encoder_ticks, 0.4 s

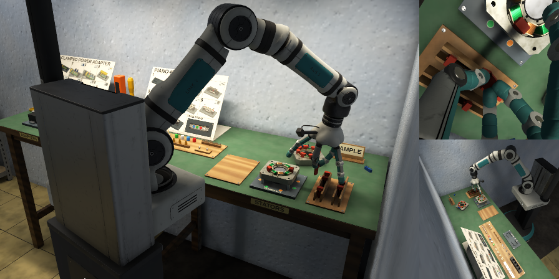R joints 32 33 92 10 61 -36, 554 -263 107, 1 17 -98, 100 -2 0, 8, tips 0 -13 146, 89 -29 145, 7 10 146, -6 10 145, -96 -31 142. Torso joints 630. Base. Camera -477 -632 644, 72 57 -40, 62 -78 0
2411,2420,3094,2162,2738,1636,8,0,-13,146,89,-29,145,7,10,146,-6,10,145,-96,-31,142,630,0,0,2048

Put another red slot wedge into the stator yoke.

2338,2319,3215,2198,2661,2011,0,0,6,133,90,-29,145,-3,-5,136,2,-3,135,-96,-31,142,630,0,0,2048
